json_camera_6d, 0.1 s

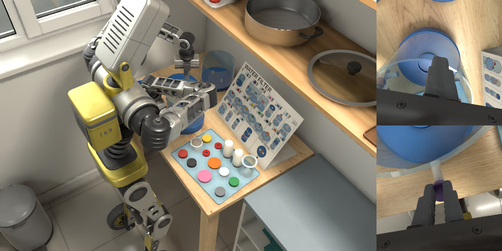R -124 -58 1720, 19 56 80, 48 66 -58, 13. L -7 -229 1760, 0 65 76, 100 -3 3, 0. Base. Camera 2134, 0 -66 -75
{"right": {"position": [-0.124, -0.058, 1.720], "rotation": [0.858, -0.493, 0.147, 0.479, 0.662, -0.576], "gripper": 0.013}, "left": {"position": [-0.007, -0.229, 1.760], "rotation": [-0.043, -0.756, 0.654, 0.999, -0.034, 0.026], "gripper": 0.000}, "base": [0.000, 0.000, 0.000]}

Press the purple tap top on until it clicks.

{"right": {"position": [-0.123, -0.054, 1.726], "rotation": [0.858, -0.491, 0.150, 0.479, 0.661, -0.577], "gripper": 0.013}, "left": {"position": [-0.007, -0.220, 1.769], "rotation": [-0.042, -0.752, 0.657, 0.999, -0.035, 0.024], "gripper": 0.000}, "base": [0.000, 0.000, 0.000]}
